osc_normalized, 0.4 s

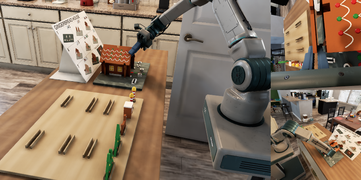R 529 -314 136, 51 65 -56, -1 -64 -77, 7. Base. Camera 363 773 513, 11 -88 -47, -99 -15 6

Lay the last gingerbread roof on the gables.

[-0.001, -0.032, -0.073, 0.000, 0.000, 0.000, 1.00, 0.000, 0.000, 0.000]
